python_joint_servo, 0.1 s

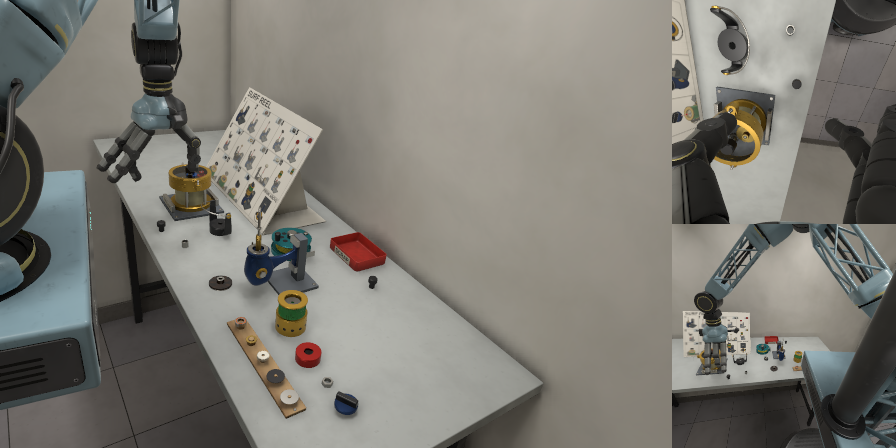R joints -46 44 27 103 -29 41 -103, 327 612 152, 1 0 -100, -98 -22 -1, 111, tips 0 -72 176, 30 120 161, 0 63 178, -30 125 157. Torso joints 579. Camera 199 -487 603, 43 77 -47, 90 -43 11
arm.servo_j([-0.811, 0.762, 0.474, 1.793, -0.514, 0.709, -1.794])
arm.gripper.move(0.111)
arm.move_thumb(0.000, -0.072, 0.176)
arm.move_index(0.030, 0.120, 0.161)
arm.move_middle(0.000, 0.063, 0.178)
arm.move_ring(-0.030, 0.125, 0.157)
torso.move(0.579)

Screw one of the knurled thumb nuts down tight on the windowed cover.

arm.servo_j([-0.828, 0.771, 0.449, 1.870, -0.537, 0.626, -1.745])
arm.gripper.move(0.094)
arm.move_thumb(0.000, -0.064, 0.176)
arm.move_index(0.030, 0.125, 0.157)
arm.move_middle(0.000, 0.052, 0.178)
